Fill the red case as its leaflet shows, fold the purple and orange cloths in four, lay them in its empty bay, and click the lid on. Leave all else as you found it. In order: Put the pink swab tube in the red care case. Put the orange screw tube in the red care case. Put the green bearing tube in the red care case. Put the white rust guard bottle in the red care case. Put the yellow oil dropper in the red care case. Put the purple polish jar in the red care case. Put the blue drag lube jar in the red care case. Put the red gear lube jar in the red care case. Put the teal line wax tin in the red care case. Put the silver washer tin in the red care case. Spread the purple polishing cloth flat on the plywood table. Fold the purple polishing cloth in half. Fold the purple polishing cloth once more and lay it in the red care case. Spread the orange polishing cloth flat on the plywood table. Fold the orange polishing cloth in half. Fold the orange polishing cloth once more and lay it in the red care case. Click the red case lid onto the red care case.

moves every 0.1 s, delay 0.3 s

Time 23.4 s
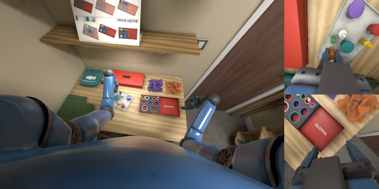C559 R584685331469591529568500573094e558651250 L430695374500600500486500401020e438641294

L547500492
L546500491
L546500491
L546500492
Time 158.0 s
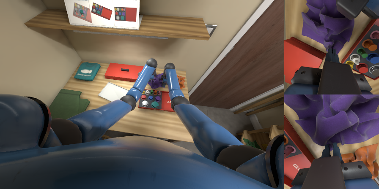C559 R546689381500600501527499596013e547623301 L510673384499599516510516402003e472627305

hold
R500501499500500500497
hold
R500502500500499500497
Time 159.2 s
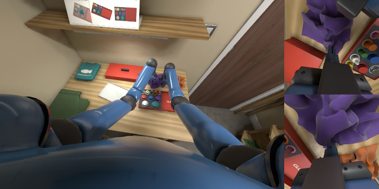C559 R546689382500600500527500596003e547623302 L510673384499599516510517402003e472627306

hold
hold
hold
R500497499500499500500 L500499500
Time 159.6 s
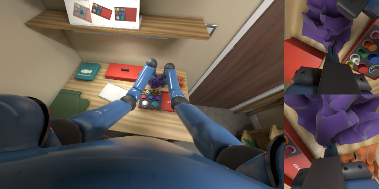C559 R546689381500600500527499596002e547623301 L510673384499599516510517402003e472627306

R500493499501499500500 L499498500501501500500
R501486499503499500500 L499497500
R502481498503499499500 L499497499501502500500
R503477497505498498500 L498494499502503501500
R503474496506497498500 L497492498503504501500
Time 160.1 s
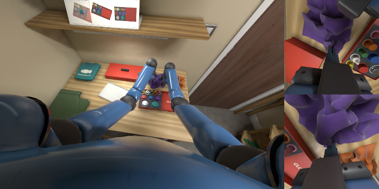C560 R546686381500600502526498597002e547625299 L509672384499598517509517402003e472627305

R504473495508497498500 L496489498505506500500
R505474494510497498500 L496487497506507500500
R506475493511496498500 L495485496506508500500
R506475493511496498500 L495484497506508500500
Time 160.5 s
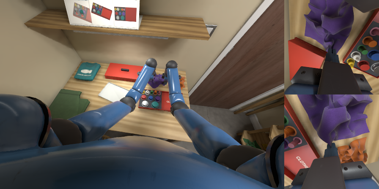C560 R547675379503599512522488597002e547631294 L508669384500598522502522402003e470630303

R505478494509496498500 L495486497506507500500
R504482495508497498500 L496489497505506500500
R503487496506498499500 L498492498503505500500
R503491498504498500500 L499495499502503500500
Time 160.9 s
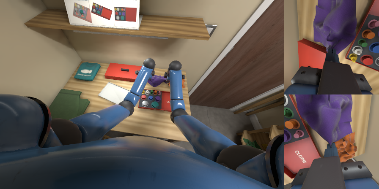C559 R550664377505596528516472595002e548637286 L506662383503595531492531405003e468634299

R502495499 L499498500
hold
L500499500
hold
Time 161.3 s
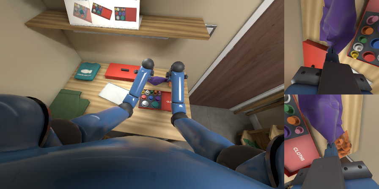C559 R551660375504594534513466593002e548639283 L505660382505594534487534407003e467635297

hold
hold
L500500499500501500500
L499499499
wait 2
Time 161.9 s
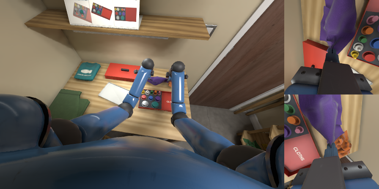C559 R551660375504594534513466593002e548639283 L505660382505594534487534407003e467635297

L500500500
hold
hold
hold
